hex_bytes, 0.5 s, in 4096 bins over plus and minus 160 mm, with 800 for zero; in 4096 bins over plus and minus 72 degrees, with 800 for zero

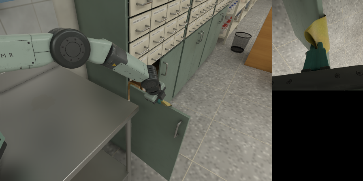R 128 591 644, 31 88 36, 57 -47 67, 3. Camera 1407, 1 63 77, 100 -2 0

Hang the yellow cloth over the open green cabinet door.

80A6C48F18587FD7FDF0E
